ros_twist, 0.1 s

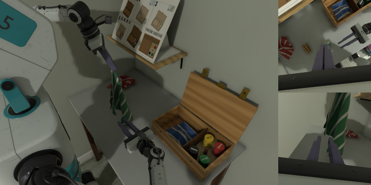R 394 24 120, -1 99 -10, 100 1 0, 23. L 435 116 383, 31 -14 -94, -40 -91 0, 1. Base. Camera 143 -538 818, 41 65 -64, 82 -58 -5

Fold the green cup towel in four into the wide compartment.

right_twist: {linear: {x: -0.007, y: 0.068, z: -0.002}, angular: {x: 0.00, y: 0.00, z: 0.00}}
right_gripper: {position: 0.023}
left_twist: {linear: {x: 0.000, y: 0.000, z: 0.000}, angular: {x: 0.00, y: 0.00, z: 0.00}}
left_gripper: {position: 0.000}
cmd_vel: {linear: {x: 0.000, y: 0.000}, angular: {z: 0.00}}
